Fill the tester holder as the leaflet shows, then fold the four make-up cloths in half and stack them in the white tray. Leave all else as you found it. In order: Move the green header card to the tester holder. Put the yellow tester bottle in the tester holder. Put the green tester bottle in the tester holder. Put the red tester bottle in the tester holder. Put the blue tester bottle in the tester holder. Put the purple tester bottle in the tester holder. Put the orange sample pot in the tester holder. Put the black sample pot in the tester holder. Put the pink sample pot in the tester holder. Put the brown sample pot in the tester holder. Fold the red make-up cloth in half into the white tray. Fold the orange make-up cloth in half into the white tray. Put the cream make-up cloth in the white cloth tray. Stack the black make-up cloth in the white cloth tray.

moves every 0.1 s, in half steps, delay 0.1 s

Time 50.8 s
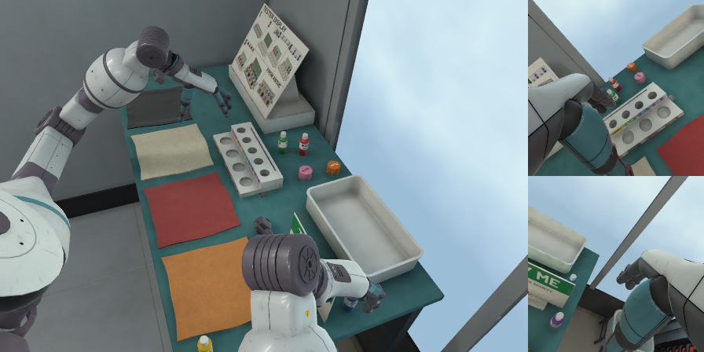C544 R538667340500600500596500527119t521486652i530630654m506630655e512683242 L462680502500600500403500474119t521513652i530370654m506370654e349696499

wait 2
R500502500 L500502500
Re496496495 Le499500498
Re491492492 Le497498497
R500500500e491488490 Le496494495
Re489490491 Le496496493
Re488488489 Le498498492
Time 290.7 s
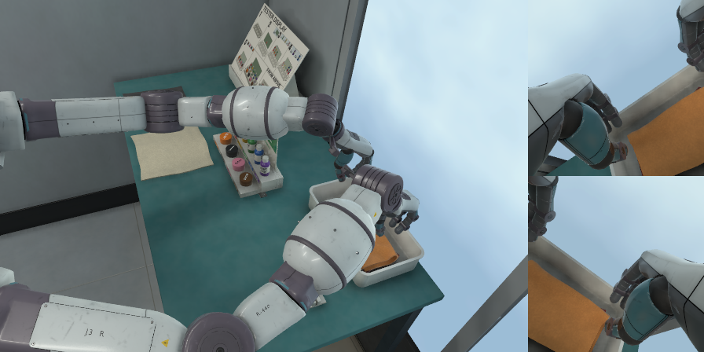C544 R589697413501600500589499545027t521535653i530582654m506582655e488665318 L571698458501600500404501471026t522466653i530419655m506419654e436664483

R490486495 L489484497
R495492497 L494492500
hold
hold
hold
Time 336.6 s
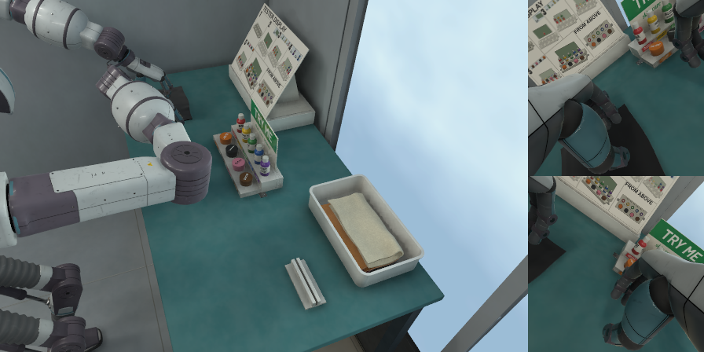C544 R422713523500600500592500539044t521526653i530590655m506590655e462659417 L406714570500600500403500477043t521473653i530410654m506410655e273619568

B500505500
B500506500
B500507500
B500507500
B500508500
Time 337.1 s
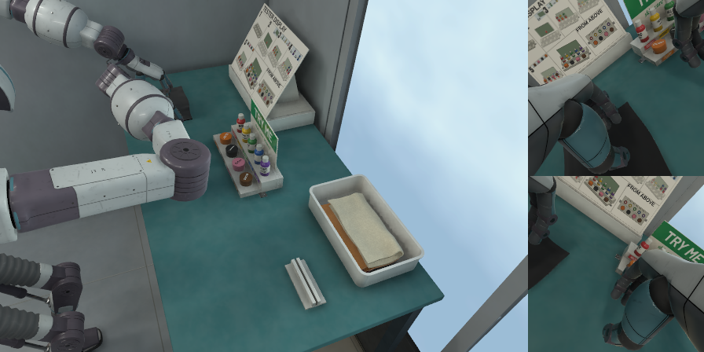C544 R421713526500600500592500539044t521526653i530590655m506590655e461659420 L405714573500600500403500477043t521473653i530410654m506410655e272619571

B499508500
B499509500
B500510500
B500510500
B500511500
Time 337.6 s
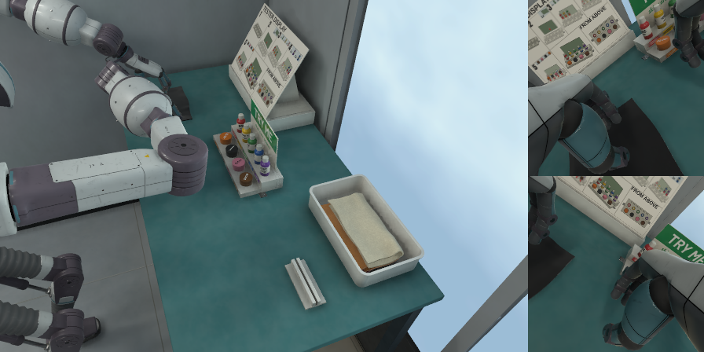C544 R419713531500600500592500539044t521526653i530590655m506590655e459659424 L403714577500600500403500477043t521473653i530410654m506410655e270619575

B500511500
B500511500
B500511500
B500512500
B500512500
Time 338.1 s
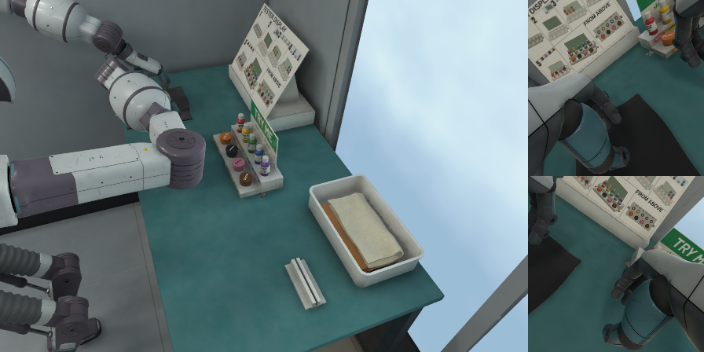C544 R417713536500600500592500539044t521526653i530590655m506590655e457659430 L401714583500600500403500477043t521473653i530410654m506410655e268619581

B499511500
B499511500
B500511500
B500510500
B500510500
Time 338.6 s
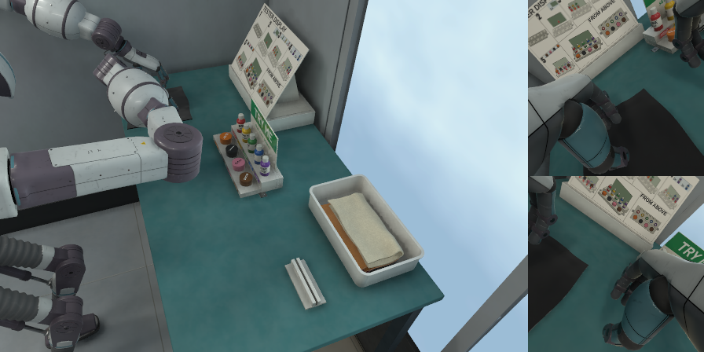C544 R415713542500600500592500539044t521526653i530590655m506590655e454659435 L399714588500600500403500477043t521473653i530410654m506410655e266619586

B500510500
B500509500
B500508500
B500507500
B500507500
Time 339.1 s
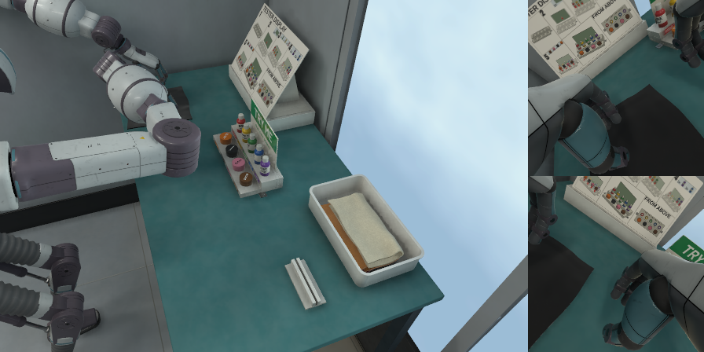C544 R413713546500600500592500539044t521526653i530590655m506590655e453659439 L397714592500600500403500477043t521473653i530410654m506410655e264619590

B500506500
B500505500
B500504500
B500503500
B500502500
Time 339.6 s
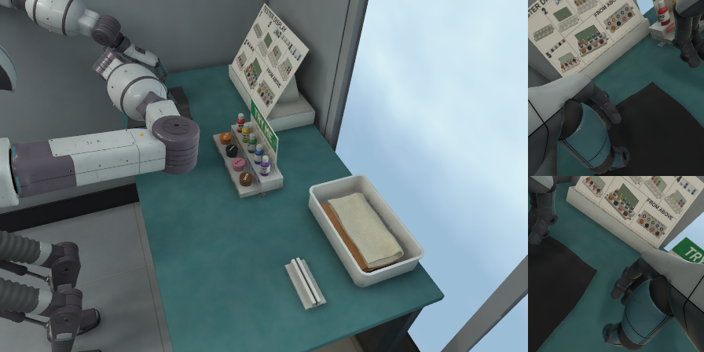C544 R412713548500600500592500539044t521526653i530590655m506590655e452659441 L396714595500600500403500477043t521473653i530410654m506410655e263619592

hold
hold
hold
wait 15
B500498500
B500492500
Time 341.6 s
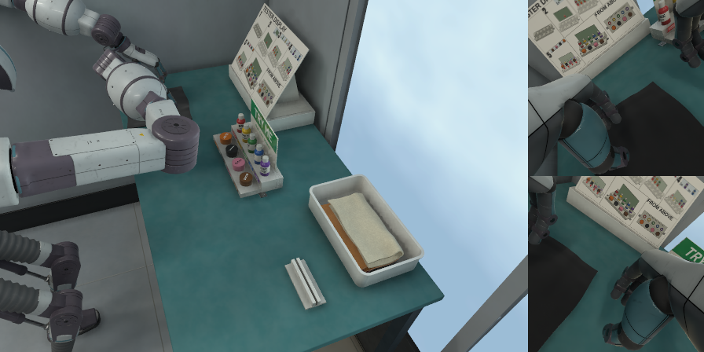C544 R412713548500600500592500539044t521526653i530590655m506590655e452659441 L396714595500600500403500477043t521473653i530410654m506410655e263619592

B500487500
B500486500
B500491500
hold
hold
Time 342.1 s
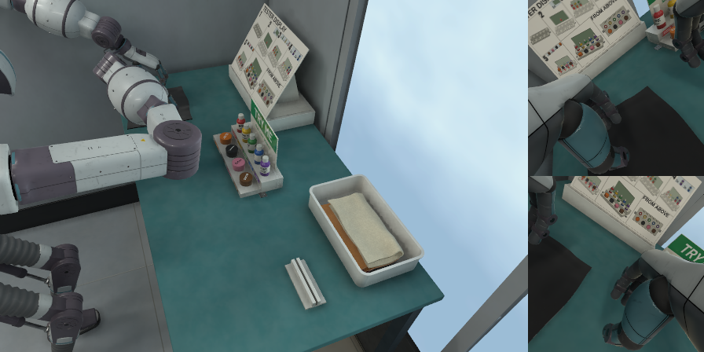C544 R414713542500600501592500539044t521526653i530590655m506590655e454659436 L398713589500600500403500477043t521473653i530410654m506410655e265619588

hold
hold
hold
hold
hold
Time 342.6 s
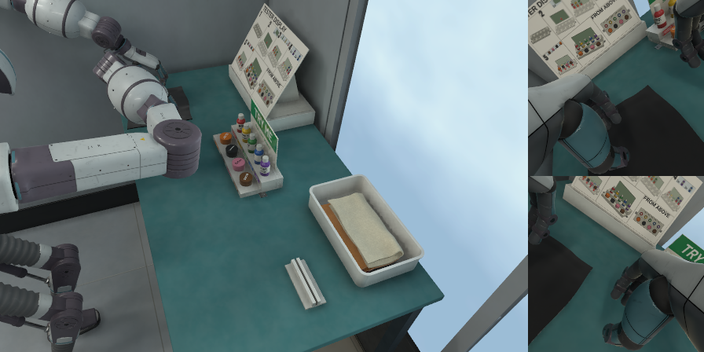C544 R414713544500600500592500539044t521526653i530590655m506590655e454659437 L398714590500600500403500477043t521473653i530410654m506410655e265619588

hold
hold
hold
R498500507 L498500507
R494502516 L494502516
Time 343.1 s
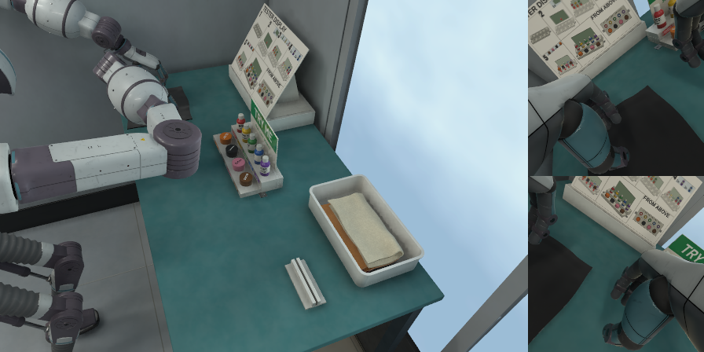C544 R414713544500600500592500539044t521526653i530590655m506590655e453659437 L398714590500600500403500477043t521473653i530410654m506410655e265619588

R490504528 L490504530
R486506536 L486504538
R483506542 L484504544
R480506546e475498541 L483504547
R481506547e473496541 L483506549
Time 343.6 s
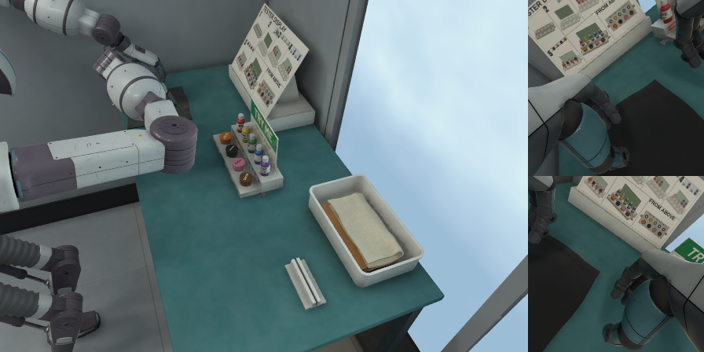C544 R410715553500600500592501539044t521526653i530590655m506590655e448660446 L394715600500600500403500477043t521473653i530410654m506410655e263616587

R481508547e472498540 L484506551500502500500
R481510547 L484510551
R482514545 L483512549
R485516542 L483516542
R486516536 L486516536
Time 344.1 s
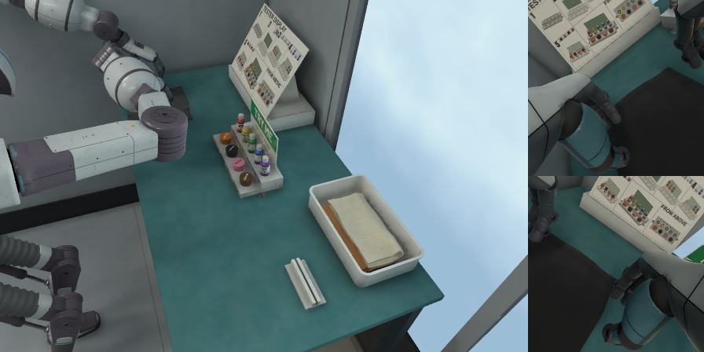C544 R406717564499600500592501539044t521526653i530590655m506590655e440661455 L390717612500600500403500478043t521473653i530410654m506410655e263615587

R489514526 L490516528
R491510519 L492512521
R499506511
hold
hold
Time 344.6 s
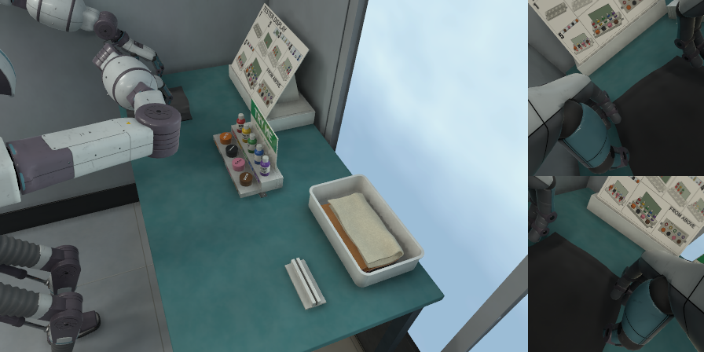C544 R404720570500600500592500539044t521526653i530590655m506590655e437662459 L388720617500600500403500478043t521473653i530410654m506410655e263616587

L500500500
R498502499
R498506501e501496502 L500506500
R500512500 L500512500
R500518500e498514499 L502520499
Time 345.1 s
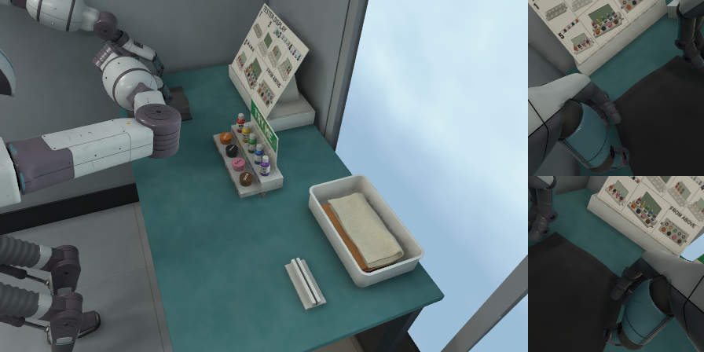C544 R404721570500600500592500539044t521526653i530590655m506590655e437662459 L388721617500600500403500478043t521473653i530410654m506410655e264617587

R500524500e494532495 L502526501
R500530500e490544495 L502532501
R502532499e491542492 L501536502
R500532500e491538492 L502534499
R499530498499498498500e492536494 L502530499
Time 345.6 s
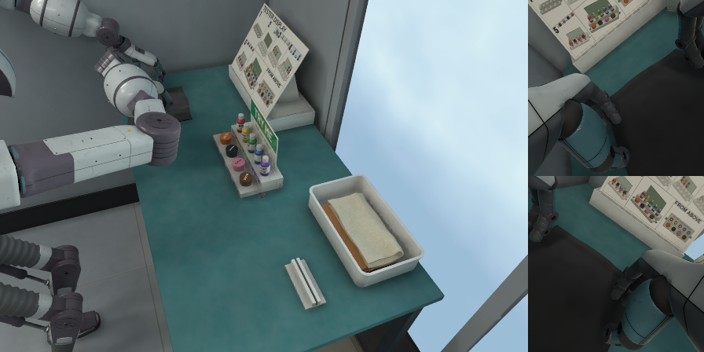C544 R404727569500600500592500539044t521526653i530590655m506590655e435671457 L389728617500600500403500477043t521473653i530410654m506410655e266620589

R499522498e492534494 L502522499
R500516500e492530494 L500516500
L500508500
R500504500
hold
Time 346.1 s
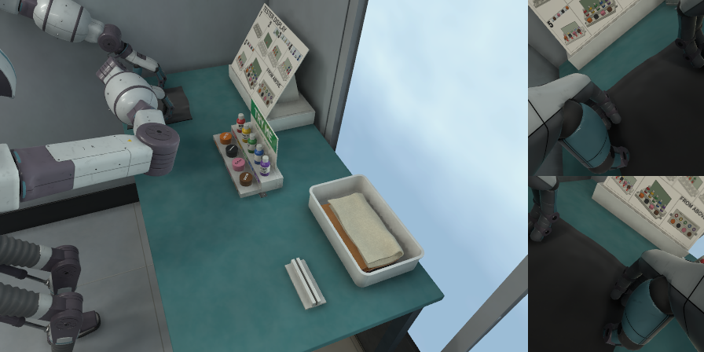C544 R404732569500600500592500540044t521526653i530590655m506590655e434677457 L389733617500600500403500478043t521473653i530410654m506410655e267622589

hold
L500502500
R500504500 L500504500
R500506500 L500506500
R500506500 L500506500
R500506500 L500506500
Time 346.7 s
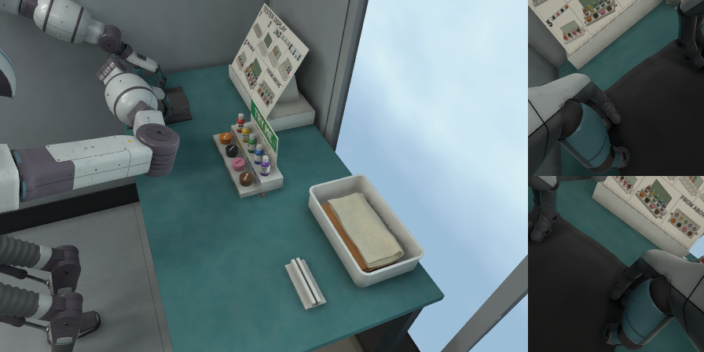C544 R404733569500600500592500540043t521526653i530590655m506589655e434677456 L389734617500600500403500478043t521474653i530410654m506410655e267623590

R500506500 L500506500
R500506500 L500508500
R500506500i499500500
hold
Ri499499500m500501500 L500506500500500500500
Rt500500501 Lm500500499
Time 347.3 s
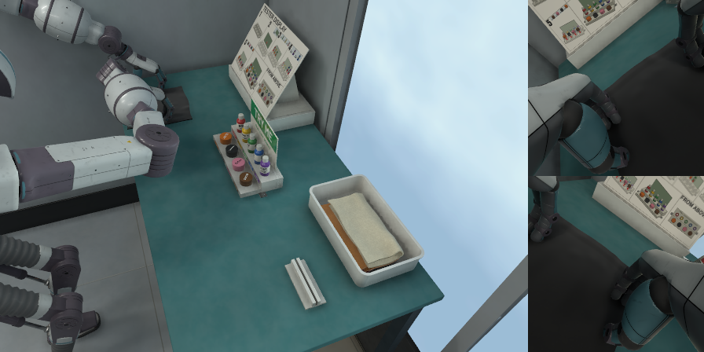C544 R404733569501600500592500540043t521526653i530590655m506590654e434678456 L389734617500600500403500477043t521474653i530410654m506410655e267623590

R500508500
hold
Ri500499500
Rt501499500
hold
Lm500500501
R502506501t500505500i500496500m500497500 L501506502t500497500i500503500m500502501
R504506501i500494500m500495500 L502506501t500495500i500504500m500504500
R504506501t500506500 L505506503i500504500m500505500
R507506502t500502500i500493500m500495500 L505506503t500495500i500505500m500505500
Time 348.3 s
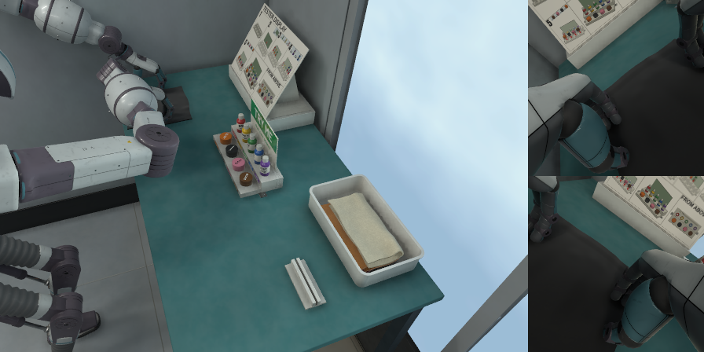C544 R404733569500600500592500540040t521527654i530587655m506587655e434678456 L389734617500600500403500477040t521473654i530412655m506413654e268624590

R507506502t500502499i500493500m500495500 L505506503t500499500i500505500m500505500
R509506502i500493499m500495500 L505506503i500505500m500505500
R507506502i500492499m500495500 L505506503i500506500m500506500
R507506502i500492500m500494500 L505506503i500506500m500505500
R506506500t500502500i500494500m500495500 L505506503i500507500m500506500
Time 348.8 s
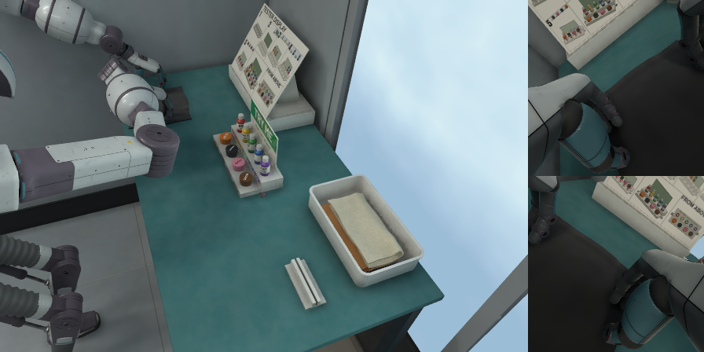C544 R405733570500600500592500540034t521526653i530579655m506581655e434678456 L391734618500600500403500477036t521475654i530418655m506419655e268624590

R506506500i500493500m500494500 L505506503i500508499m500506499
R506506500i500491499m500494500 L505506503i500508499m500506499
R507506502i500491499m500494500 L503506503i500508499m500506499
R506506500i500490498m500493499 L503506503i500507499m500505500
R504506501i500496499m500493499 L505506503i500507499m500504500
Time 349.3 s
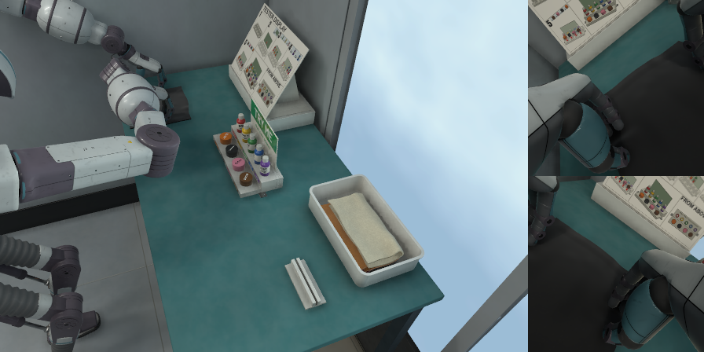C544 R407733570500600500592500540026t521525654i530571655m506573655e434677456 L392734618500600500403500477028t521475654i530426655m506427654e269626590

R504506501i500499499m500493499 Li500506499m500505500
Rm500494500 Li500506500m500505500
Rm500494500 Li500505500m500505500
Rm500494499 Li500506500m500505500
Rt500512498i500498499m500497498 Li500508499m500506500
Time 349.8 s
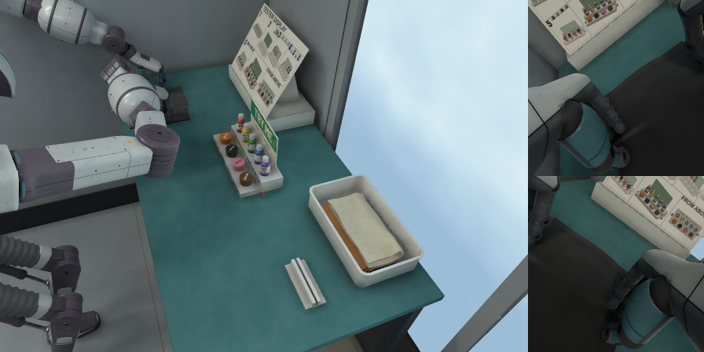C544 R407733570500600500592500540021t521526654i530569654m506566656e434677456 L392734618500600500403500477022t521475654i530431656m506434655e269626591

Rt501523496i500490497m501494497 Li500508499m500506500
Rt503531492i499484494m501491495 Lt501487499i499507498m500502499
Rt503529491i499483493m501491495 Lt502475495i499513495m501505497
Rt502522492i499486494m500491496 Lt503465491i498518492m501508495
L501506502t503467490i499515493m501510496
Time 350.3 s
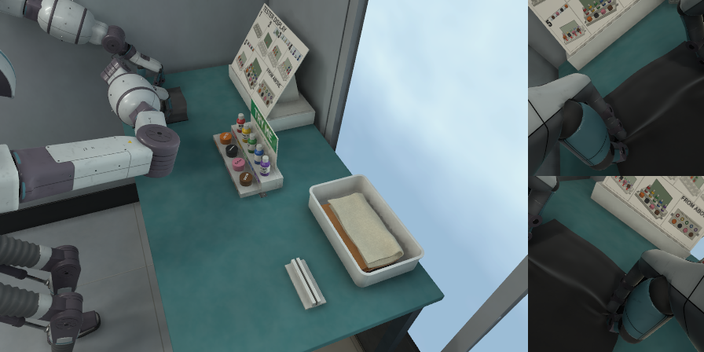C544 R407733570500600500592500540000t521543651i529562652m506560652e434677456 L392734618500600500403500477000t522464653i532446652m506443651e269626591

Rt503522492i500485494m500492497
Rt503523492i500484494m501491497 Lt502470490i496511494
Rt503524492i499484494 Lt503470490i498514493
Rt502525491i497484494 Lt503470490i499515493
R500506500t502526491
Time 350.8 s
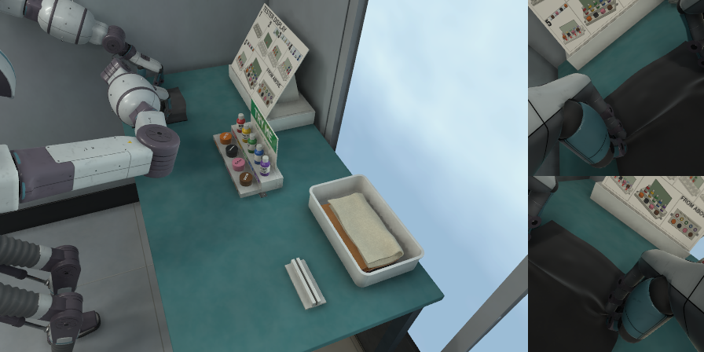C544 R407733570500600500592500540000t522542652i530560653m506558653e434677456 L392734618500600500403500477000t522461653i530442653m507445652e269626591

Rt503527491i499483493 Lt503470490
hold
Rt504527490i503482492
Rt504528490i502482492 Lt503470489
L501502502
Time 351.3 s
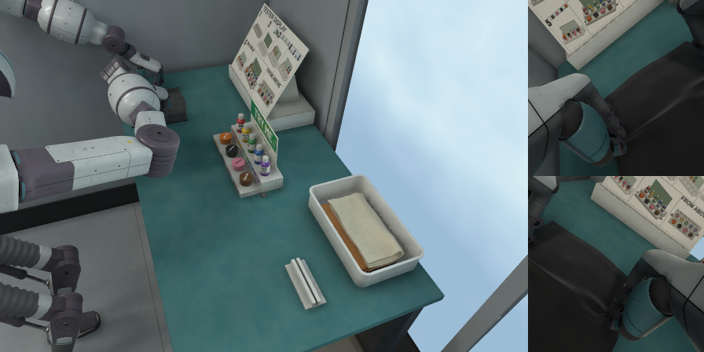C544 R407733570500600500592500540000t522543653i528559654m506558654e434677456 L392734618500600500403500477000t522461653i530442653m507445652e269626591

hold
hold
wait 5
R500504500 L501498502
R500498500 L501492502
R501490502 L502484501
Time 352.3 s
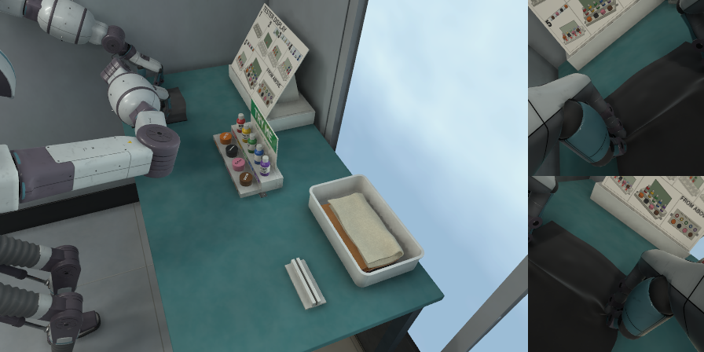C544 R407732570500600500592500540000t523545653i532558653m506558654e434677456 L392734618500600500403500477000t522460653i530442653m507444652e269626590

R501482502 L502478499m500505497
R500474500 L500472500
R499470498 L500470500
R500468500 L500468500
R500468500e505480503 L500468500
